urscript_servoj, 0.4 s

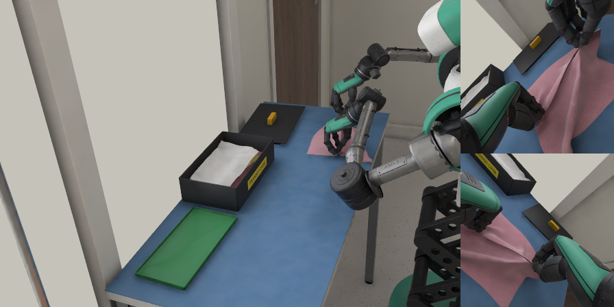R joints 12 74 3 135 62 -70 29, 454 -261 68, 0 0 -100, 96 27 0, 0, tips 14 47 122, 19 57 125, 4 55 124, -12 51 121, -28 54 109. L joints 67 10 -73 113 21 -102 71, 436 -96 18, 1 0 -100, -99 15 -1, 0, tips 12 -43 122, 21 -45 124, 2 -48 126, -13 -47 122, -28 -49 109. Torso joints 167. Base. Camera 112 1360 849, 38 -78 -49, -92 -39 -8
servoj([0.2125, 1.2882, 0.0476, 2.3519, 1.0895, -1.2139, 0.5020]) # right
rq_move(255) # right
set_thumb([0.014, 0.047, 0.122]) # right
set_index([0.019, 0.057, 0.125]) # right
set_middle([0.004, 0.055, 0.124]) # right
set_ring([-0.012, 0.051, 0.121]) # right
set_little([-0.028, 0.054, 0.109]) # right
servoj([1.1621, 0.1832, -1.2689, 1.9751, 0.3634, -1.7818, 1.2417]) # left
rq_move(255) # left
set_thumb([0.012, -0.043, 0.122]) # left
set_index([0.021, -0.045, 0.124]) # left
set_middle([0.002, -0.048, 0.126]) # left
set_ring([-0.013, -0.047, 0.122]) # left
set_little([-0.028, -0.049, 0.109]) # left
set_torso([0.167])
set_base([0.000, 0.000, 0.0000])

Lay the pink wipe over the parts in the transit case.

servoj([0.2133, 1.2882, 0.0464, 2.3518, 1.0893, -1.2137, 0.5021]) # right
set_thumb([0.018, 0.068, 0.110]) # right
set_index([0.019, 0.040, 0.118]) # right
set_middle([0.004, 0.049, 0.122]) # right
servoj([1.1763, 0.1752, -1.2559, 1.9763, 0.3733, -1.8025, 1.2307]) # left
set_thumb([0.019, -0.066, 0.110]) # left
set_index([0.019, -0.031, 0.118]) # left
set_middle([0.005, -0.039, 0.121]) # left
set_ring([-0.013, -0.048, 0.122]) # left
set_little([-0.028, -0.050, 0.109]) # left
set_base([0.000, 0.000, -0.0001])
